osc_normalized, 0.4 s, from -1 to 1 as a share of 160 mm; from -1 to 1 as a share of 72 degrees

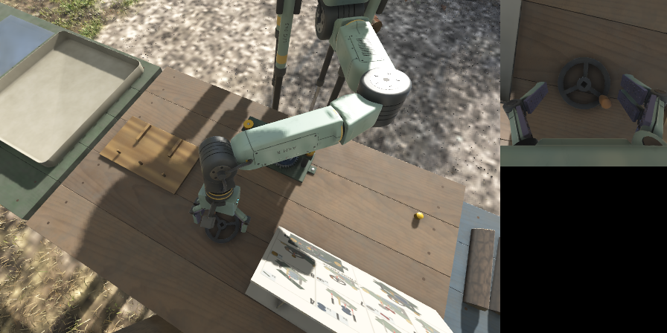R 805 -326 856, 31 -7 -95, -24 -97 0, 114. Base. Camera 928 -229 1496, -41 -4 -91, -3 100 -2

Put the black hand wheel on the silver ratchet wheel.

[0.002, 0.001, -0.080, 0.000, 0.000, 0.000, -0.90, 0.000, 0.000, 0.000]
